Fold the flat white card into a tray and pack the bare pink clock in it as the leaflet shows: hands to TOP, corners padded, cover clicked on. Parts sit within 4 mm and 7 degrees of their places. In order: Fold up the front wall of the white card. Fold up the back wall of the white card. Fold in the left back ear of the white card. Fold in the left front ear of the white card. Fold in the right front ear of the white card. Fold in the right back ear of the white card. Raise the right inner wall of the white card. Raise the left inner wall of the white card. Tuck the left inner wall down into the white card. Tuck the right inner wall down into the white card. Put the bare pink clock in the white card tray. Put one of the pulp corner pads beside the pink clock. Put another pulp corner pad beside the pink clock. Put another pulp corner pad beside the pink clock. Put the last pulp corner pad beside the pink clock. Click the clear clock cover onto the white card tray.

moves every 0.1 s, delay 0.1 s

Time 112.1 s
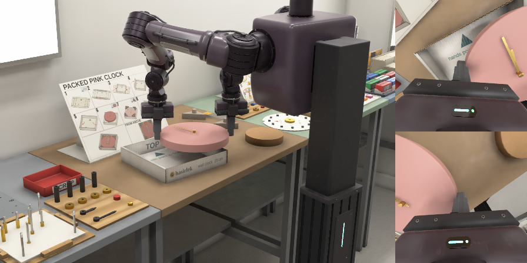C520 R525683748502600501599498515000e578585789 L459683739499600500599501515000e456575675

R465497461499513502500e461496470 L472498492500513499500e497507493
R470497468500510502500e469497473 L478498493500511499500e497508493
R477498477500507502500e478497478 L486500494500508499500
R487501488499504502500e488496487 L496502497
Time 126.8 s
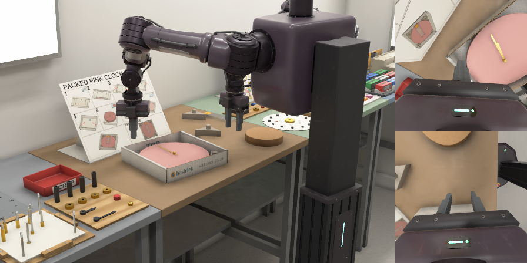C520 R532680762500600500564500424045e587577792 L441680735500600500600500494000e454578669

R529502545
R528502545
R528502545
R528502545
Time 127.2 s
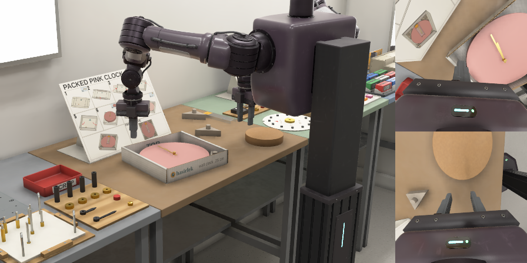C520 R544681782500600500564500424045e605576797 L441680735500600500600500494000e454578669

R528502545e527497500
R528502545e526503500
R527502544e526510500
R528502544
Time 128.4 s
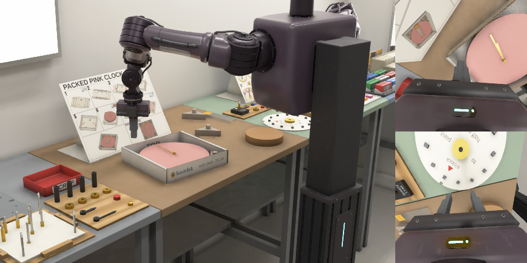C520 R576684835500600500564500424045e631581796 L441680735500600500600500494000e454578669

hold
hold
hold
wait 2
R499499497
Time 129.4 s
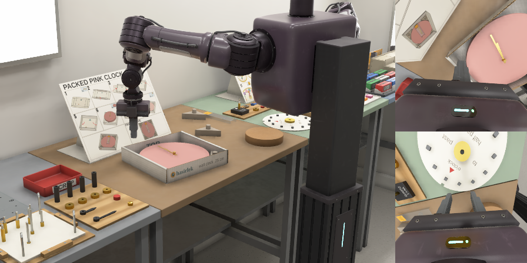C520 R576684835500600500564500424045e631581796 L441680735500600500600500494000e454578669

B508498509
B516497519
B525496529
B532495538
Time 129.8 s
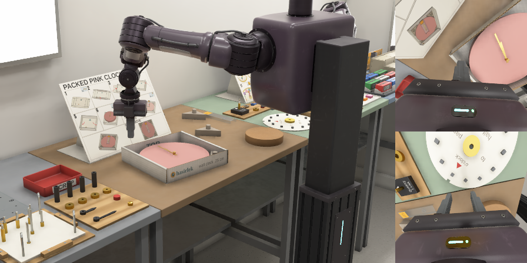C520 R569684839500600500567500426045e626581801 L437680733499600500600501498000e453578668

B538495544
B542495548
B543494550
R501498497 B542494550
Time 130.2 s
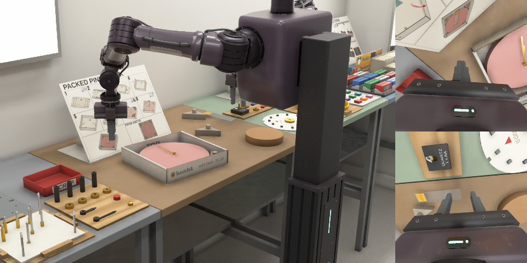C520 R536685851500600500577500436045e600582819 L420681728500600500599500511000e446578666

B539495546
B534495541
B528496534
B521497525
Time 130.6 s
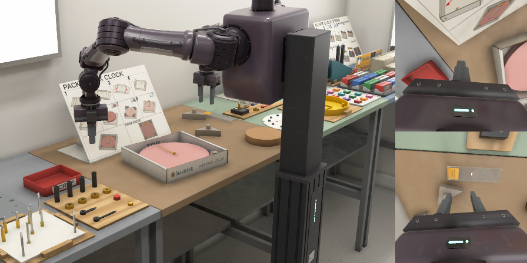C520 R506685856500600500584500446045e571581835 L407680721500600500597500524000e439577660

B512498514
hold
hold
hold
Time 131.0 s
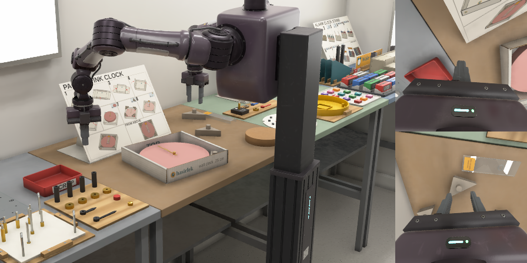C520 R495684857500600500587500450045e560581839 L402680717500600500596500528000e437577658

hold
hold
hold
hold
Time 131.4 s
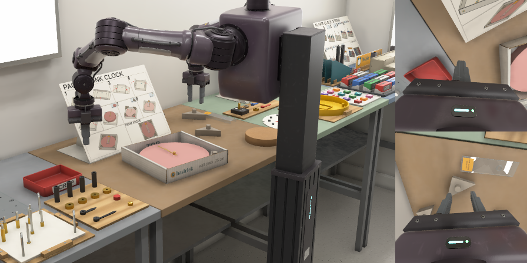C520 R495684857500600500587500450045e560581839 L402680717500600500596500528000e437578659

hold
hold
hold
R498511503
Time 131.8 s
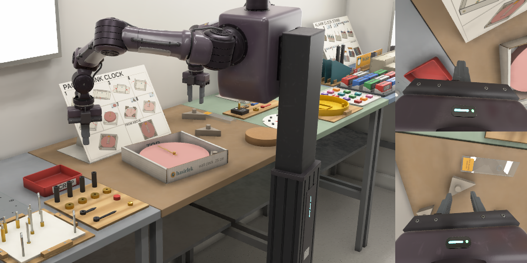C520 R495684857500600500587500450045e560581839 L402680717500600500596500528000e437578659

R496522506
R498524504
R500519501500500500460
R501511499500500500460
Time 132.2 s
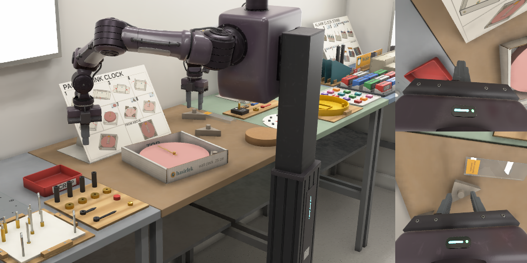C520 R494693859501600500587499450045e556585839 L402680717500600500596500528000e437578659

R501503499500500501460
R501499499
R501499499501500500460
hold
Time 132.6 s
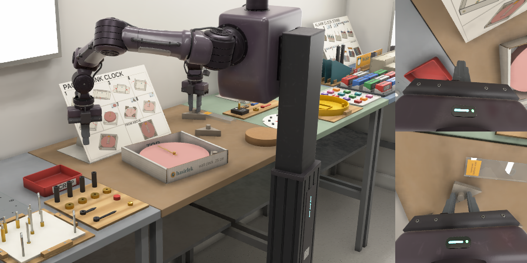C520 R494695859500600500587500450019e555587839 L402680717500600500596500528000e437578659

R501499499500500500500
R501499499
hold
hold
R501484499
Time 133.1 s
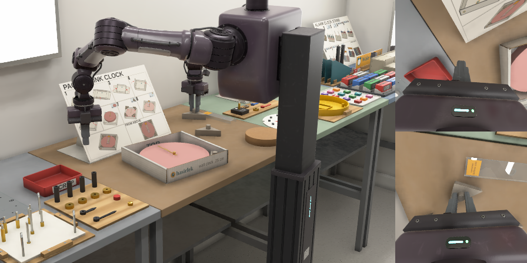C520 R494695859500600500587500450017e555587839 L402680717500600500596500528000e437578659

R501469497
R499461488
R498462476e504482499
R496474462500499500500
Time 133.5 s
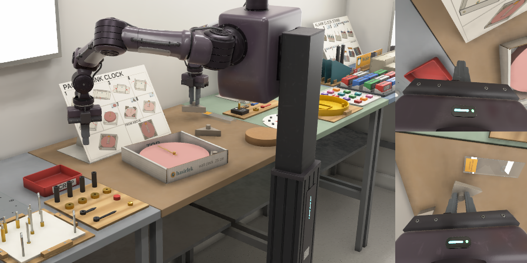C520 R494684857500600500587500450017e559582839 L402680717500600500596500528000e437578659

R494489450
R493498445
R493499445499499499500
R493499446
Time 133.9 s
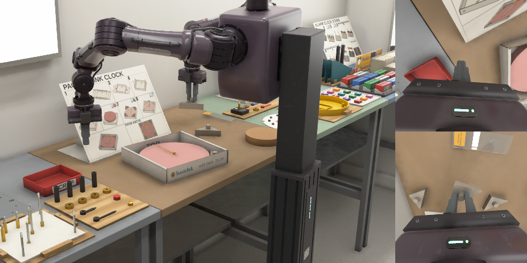C520 R491677838500600501587501451017e559579839 L402680717500600500596500528000e437578659

R493498446500499500500e478499496
R494499446e474499494
R493499446e471498492
R493499446499499500500
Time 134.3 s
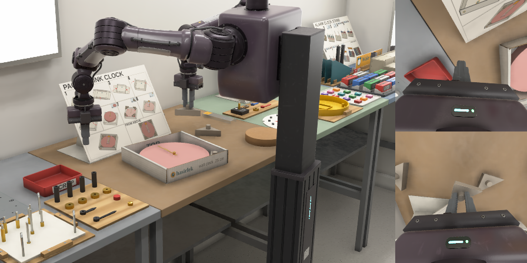C520 R488677817500600501588500452017e551579837 L402680717500600500596500528000e437577659

R493498446
R494498446500499500500
R494499446
R494499448500499500500e463502480
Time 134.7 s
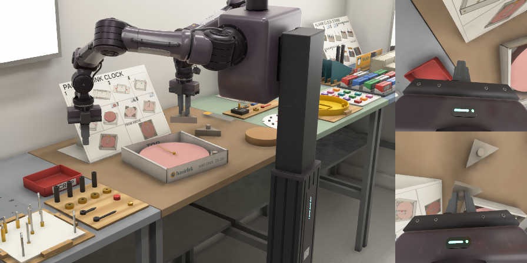C520 R484677791500600500588500453017e537579832 L402680717500600500596500528000e437578659

R494499450e464500477
R495498459e471497479
R497499470e478492481
R499503484e487495488
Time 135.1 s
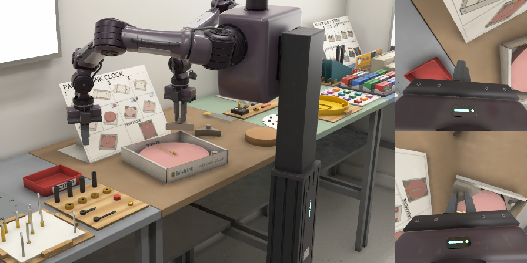C520 R480677769500600501589500454017e522579823 L402681716500600500596500528000e437578659

R501507496e495502496
R502506501
R502503502
R501501501
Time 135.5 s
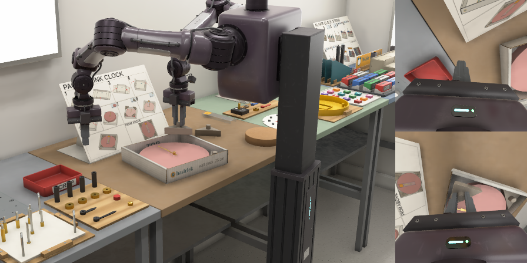C520 R480679765501600501589500454017e518578820 L402680716500600500596500528000e437578659

hold
hold
hold
hold
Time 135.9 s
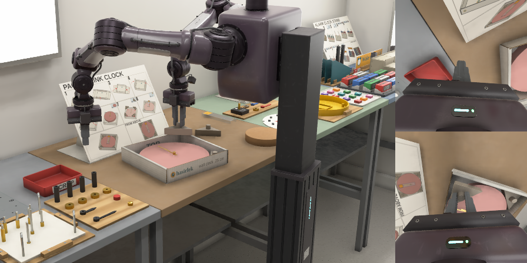C520 R480679765500600501589500454017e518579820 L402680716500600500596500528000e437578659

hold
R502500501
hold
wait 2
R502506501
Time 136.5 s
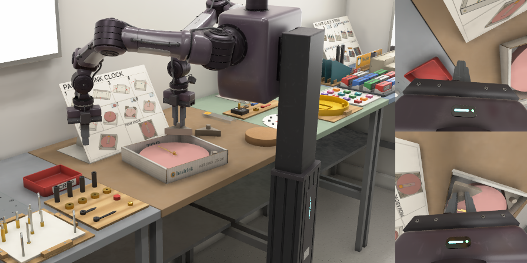C520 R480679766500600501589500454017e518579820 L402680716500600500596500528000e437578659

R502513503500499500500
R502514508
R502511513
R502508511
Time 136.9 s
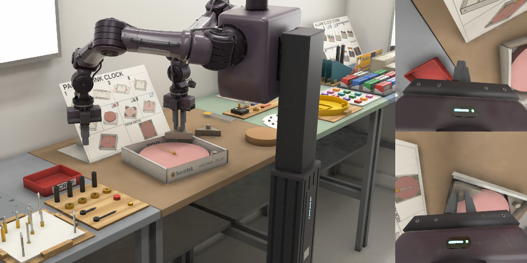C520 R480684768501600501589500455017e518581820 L402680716500600500596500528000e437578659

R502507506
R502509502500500501500
R502513500
R502515500
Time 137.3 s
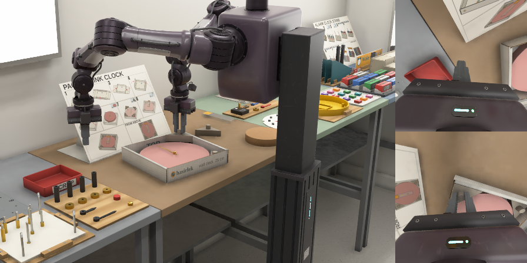C520 R480688770500600500589500454017e520583822 L402680717500600500596500528000e437578659

R501514500
R501511499
R501507499500500500510
R501503499500500500508
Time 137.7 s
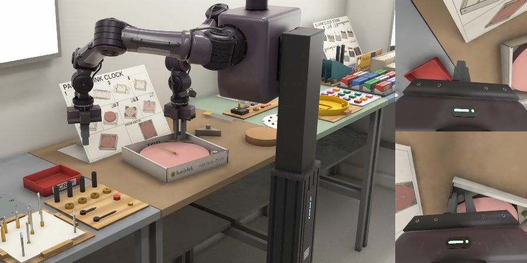C520 R480694770500600500589500455017e519587821 L402680717500600500596500528000e437578659

hold
hold
hold
hold
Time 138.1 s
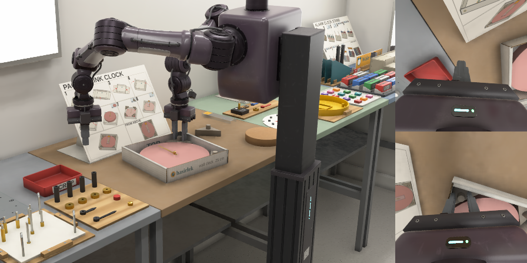C520 R480695770500600500589500455026e518588821 L402680717500600500596500528000e437578659

hold
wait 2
R501486501e501489501 Le499502504
R502472502500500500520
R508463508
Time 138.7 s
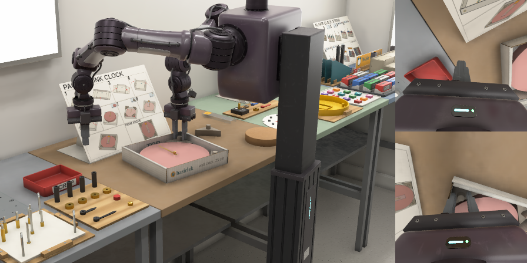C520 R480693770500600500589500454025e519586821 L402680717500600500596500528000e437578659

R516464517
R524478529
R531494538e541493524
R533503542e545497523
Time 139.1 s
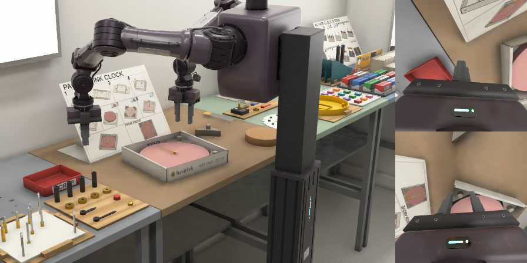C520 R484679775500600500589500455042e529578828 L402680716500600500596500528000e437578659

R533504541e547500520
R532504539e547502516
R531504537e546504512
R525503530
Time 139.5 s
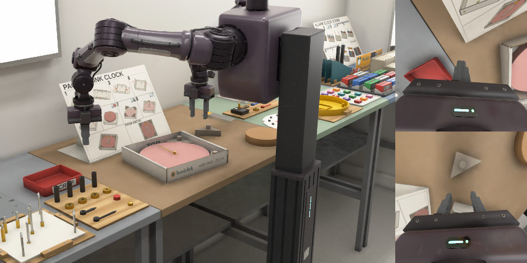C520 R500681795500600500589500455045e551577837 L402680717500600500596500528000e437578659

R519503522
R510505512e516510503
R503507504e505511502
hold
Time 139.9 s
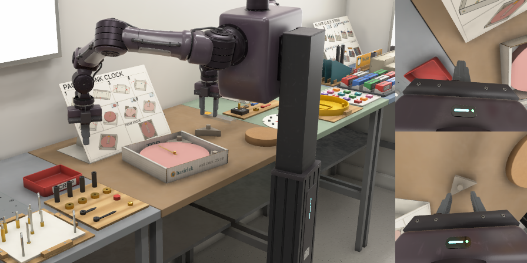C520 R508682805500600500589500455045e565580840 L402680717500600500596500528000e437578659

hold
R500499499
hold
R501502500
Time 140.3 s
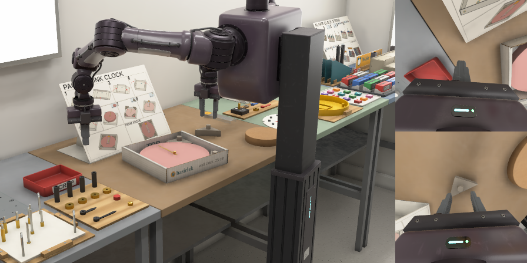C520 R508684805500600500589500455045e565582840 L402680717500600500596500528000e437578659

R500512502
R500522503
R500524502
R501520500e496515501
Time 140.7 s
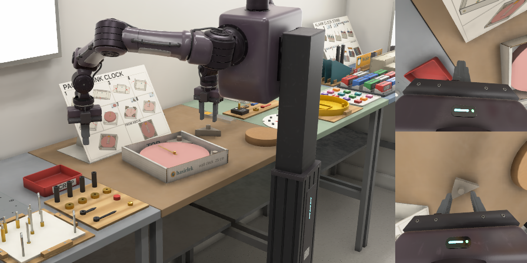C520 R508688806500600500589500455045e563584840 L402680717500600500596500528000e437578659

R501511499e499513500
Re499505500
hold
R501499499500500500460
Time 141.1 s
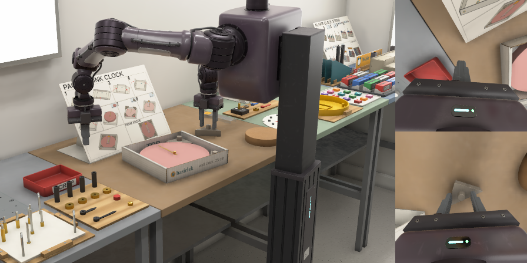C520 R508695807500600500589500455045e562588840 L402680717500600500596500528000e437578659

R501500500500500500460
R500500500500500500460
hold
R501500499500500500466
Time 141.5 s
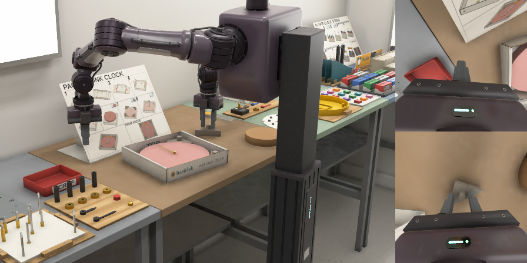C520 R508695807500600500589500455027e562588840 L402680717500600500596500528000e437578659

hold
hold
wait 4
R501485500
R500470498500499501500
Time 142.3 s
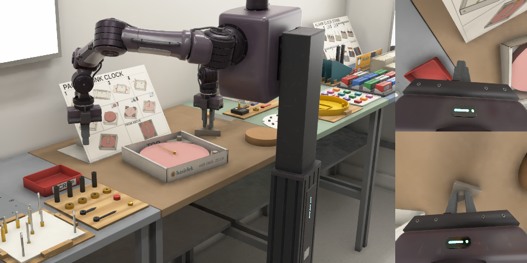C520 R508695807501600500589500455017e562588840 L402680717500600500596500528000e437578659

R497461490500490500500
R494462480500480500500
R489476470500469500500e472485496
R485492464500461499500
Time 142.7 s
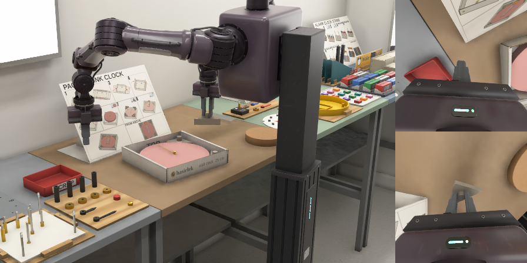C520 R506680802499600500595501469017e563583840 L402680717500600500596500528000e437578659

R483499461501458499500
R484501460500458500500
R485500460499458501500e457496483
R485500460499457501500e458494481
